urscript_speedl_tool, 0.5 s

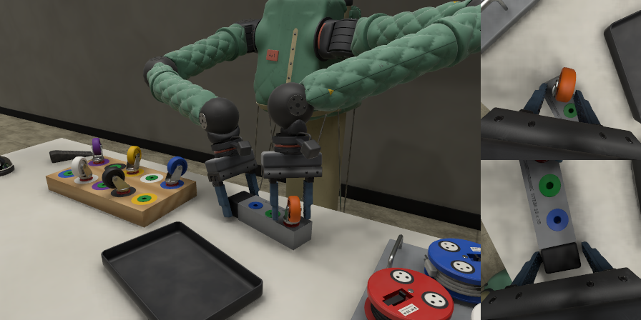R -2 409 758, 23 94 -25, -74 0 -67, 78. L 95 364 641, 1 97 -26, -100 -1 -6, 52. Camera 428, 0 37 93, 100 1 0

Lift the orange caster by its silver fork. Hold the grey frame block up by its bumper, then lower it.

speedl(in_tool([0.000, 0.000, 0.000, 0.00, 0.00, 0.00]), a=5) # right
rq_move(167) # right
speedl(in_tool([0.000, -0.001, 0.001, 0.00, 0.01, 0.00]), a=5) # left
rq_move(246) # left
